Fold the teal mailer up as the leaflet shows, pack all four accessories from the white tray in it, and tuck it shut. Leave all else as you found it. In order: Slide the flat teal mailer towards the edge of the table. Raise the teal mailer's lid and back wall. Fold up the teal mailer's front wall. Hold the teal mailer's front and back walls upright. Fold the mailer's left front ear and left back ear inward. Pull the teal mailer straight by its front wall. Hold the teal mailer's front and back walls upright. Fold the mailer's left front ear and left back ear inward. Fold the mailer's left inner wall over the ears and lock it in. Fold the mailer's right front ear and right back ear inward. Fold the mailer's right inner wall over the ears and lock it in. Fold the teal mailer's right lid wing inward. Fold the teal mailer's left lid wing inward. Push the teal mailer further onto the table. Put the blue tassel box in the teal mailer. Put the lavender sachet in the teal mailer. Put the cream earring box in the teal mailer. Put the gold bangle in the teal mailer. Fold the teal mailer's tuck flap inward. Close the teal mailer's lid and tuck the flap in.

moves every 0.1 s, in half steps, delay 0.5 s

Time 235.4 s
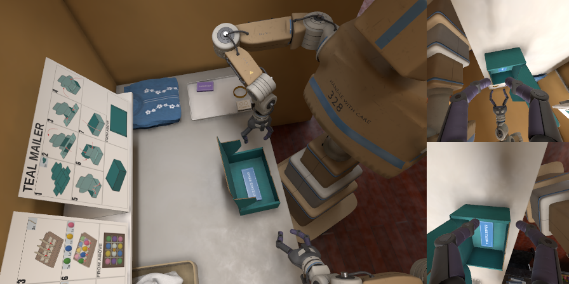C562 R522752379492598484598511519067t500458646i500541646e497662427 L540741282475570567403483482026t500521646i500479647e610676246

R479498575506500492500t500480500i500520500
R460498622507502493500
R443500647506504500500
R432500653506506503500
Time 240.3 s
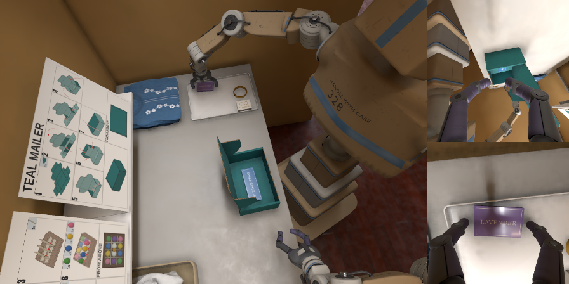C562 R464780477500598518600500499106t500439646i500561646e507676464 L540741282475570567403483482026t500521646i500479647e609676246

Rt500509501i500481500
Rt500511501i500486500
Rt500517499i500482498
Rt500517499
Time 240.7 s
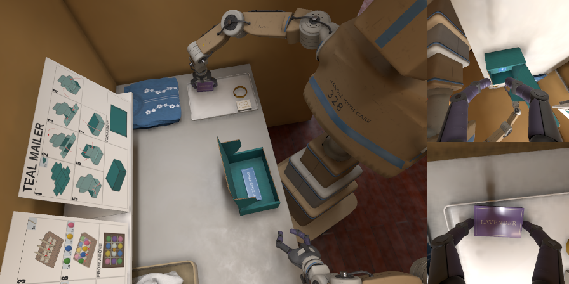C562 R464780477500598518600500499088t500448646i500552646e507676464 L540741282475570567403483482026t500521646i500479647e609676246

Ri500481498
Rt500513499
hold
R504482499
R503456497
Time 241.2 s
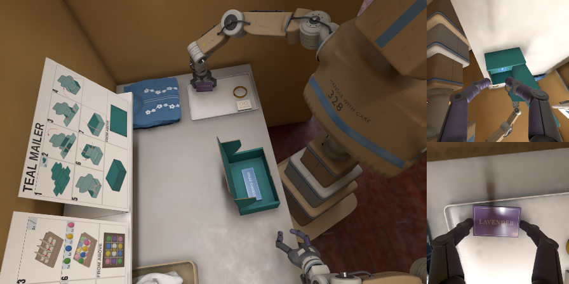C562 R464780477500598518600500499081t500448647i500546647e507676464 L540741282475570567403483482026t500521646i500479647e609676246

R518442476499500501500t500510500
R544446439496502501500t500508500i500486499
R571454401493502501500t500506500i500489499
R589460374492502500500t500504500i500493499
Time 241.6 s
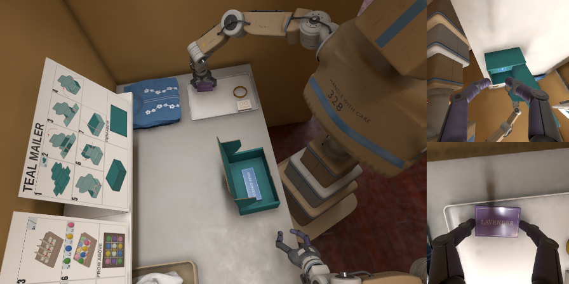C562 R464780477500598518600500499076t500452646i500545647e507676464 L540741282475570567403483482026t500521646i500479647e609676246

R596462364489502500500t500502500i500495500e501484504
R591466376487502501500t500502500i500496500e494486494
R591468384486502500500t500502500
R598466386483502500500t500505500i500494500
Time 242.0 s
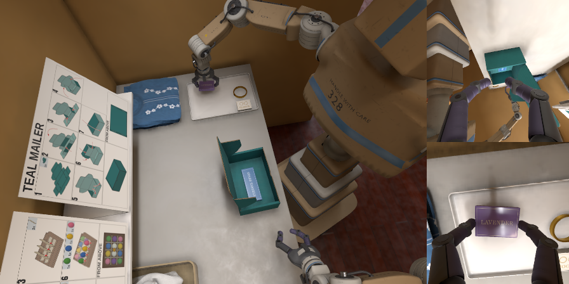C562 R469770468499599516600501499075t500452646i500544647e510668471 L540741282475570567403483482026t500521646i500479647e610676246

R596466390482502501500t500508500i500491499
R599468387482502501500t500510500i500489499
R593472387483504497500t500510500i500487499e456496428
R589474383487504487500
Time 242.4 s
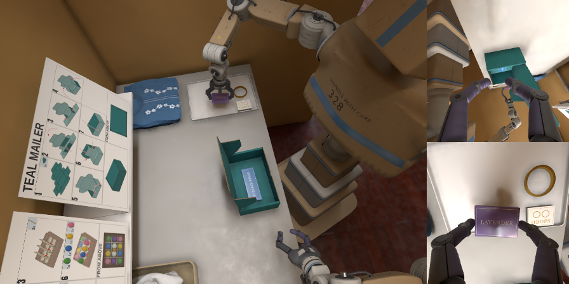C562 R488763441496600508600504498078t500451646i500545647e512664475 L540741282475570567403483482026t500521646i500479647e609676247

R579478378492502486500t500512500i500485499
R569484374494502492500e456494351
R555488371494502503500t500509500e472482330
R541494369492502511500i500486499e493488332
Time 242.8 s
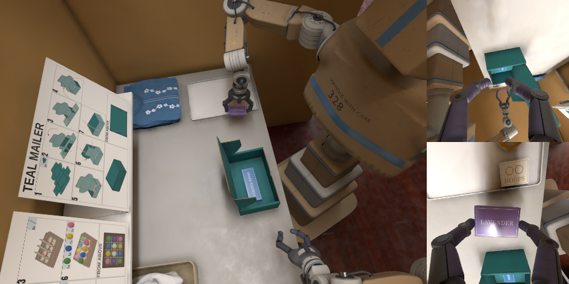C562 R505757420494600497600506496077t500451646i500545646e509665470 L540741282475570567403483482026t500521646i500479647e609676246

R527498366496500510500t500507500i500487499e511484342
R514502359504500501500i500488499e530480349
R492506364511500494500t500506500i500489500
R462508374514500492500i500490500
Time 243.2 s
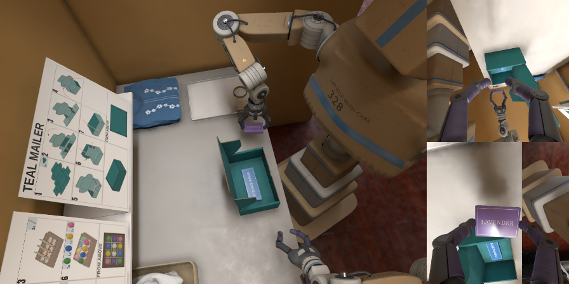C562 R522752391499600490600500493076t500452646i500545646e498663444 L540741282475570567403483482026t500521646i500479647e609676246

R446518392514500492500t500506500i500491500
R455546432507500496500i500490499
R467572465501500499500t500508500i500488499
R479584490t500510500i500487499
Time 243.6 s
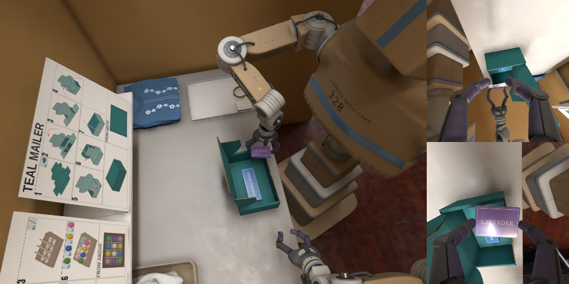C562 R526753362495600492600505493076t500452646i500544646e500659408 L540741282475570567403483482026t500521646i500479647e609676246

R489580500
R496562504t500509500
R500540506t500508500
R499518507
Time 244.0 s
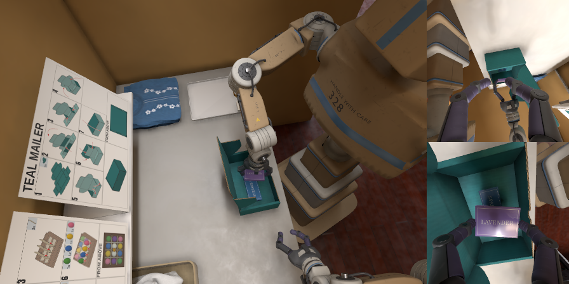C562 R517760342500600501600500493076t500452646i500545647e510663389 L540741282475570567403483482026t500521646i500479647e610676246

hold
hold
R501498504t500507500i500488499
hold
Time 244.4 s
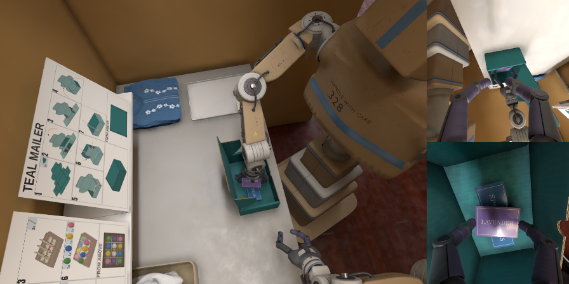C562 R515775341501600501600499493076t500452647i500544647e514674385 L540741282475570567403483482026t500521646i500479647e610676246

hold
R500498506
R500500508
hold
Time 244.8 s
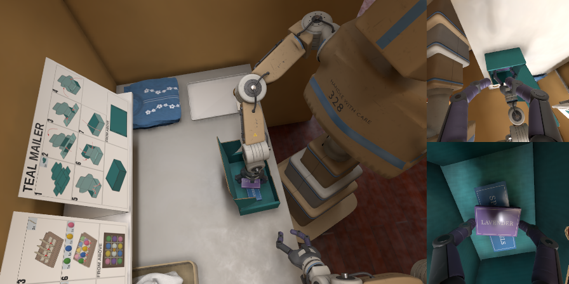C562 R515777341500600500600500493076t500452647i500544647e514676386 L540741282475570567403483482026t500521646i500479647e610676246

hold
hold
Rt500504500i500493500
Rt500501500i500498500
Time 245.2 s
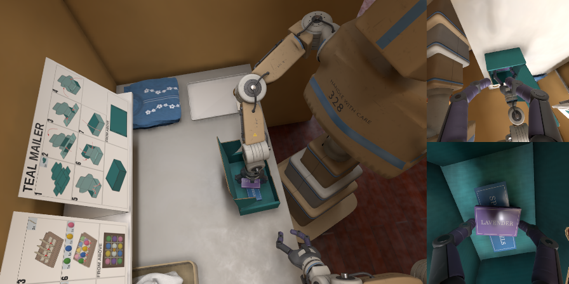C562 R515777341500600500600500493076t500452647i500544647e514676386 L540741282475570567403483482026t500521646i500479647e610676246

Rt500499500i500502500
Rt500497500i500503500
Rt500494500i500508500
Rt500489500i500512500
Rt500493500i500509500
Rt500498500
Ri500501500
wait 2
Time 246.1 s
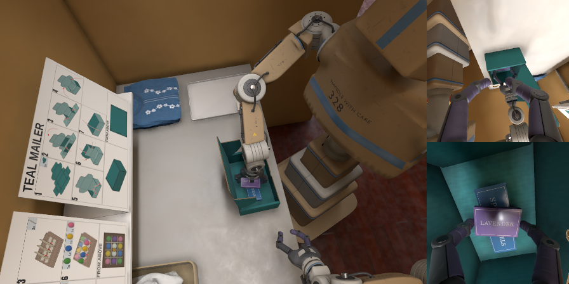C562 R515777342500600500600500493084t500448646i500548647e514676386 L540741282475570567403483482026t500521646i500479647e610676246

R500496503
R500488503
R501468504
R504442504
R511404508
R524386524499500501500
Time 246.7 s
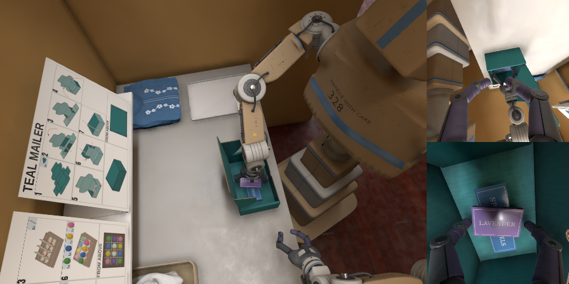C562 R515777342500600500600500493098t500443647i500557647e514676386 L540741282475570567403483482026t500521646i500479647e610676246

R548414559494500503500
R558452578492500503500
R540480557493500501500
hold
